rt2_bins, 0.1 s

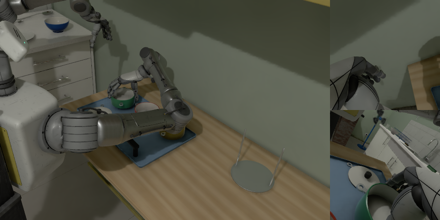R 599 -45 55, -12 18 -98, -52 82 22, 104, tips 8 -14 132, 25 114 134, 6 114 135, -12 112 130. L 667 116 271, 0 0 -100, -100 0 0, 104, tips 9 10 133, 25 -112 135, 6 -113 135, -11 -113 131. Base. Camera -427 -724 830, 75 34 -56, 45 -89 7

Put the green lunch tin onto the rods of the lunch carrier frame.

0 127 123 146 128 128 123 17 128 128 128 128 128 128 128 128 128 128 128 128 128 128 128 128 128 128 0 128 128 128 128 128 128 128 128 128 128 128 128 128 128 128
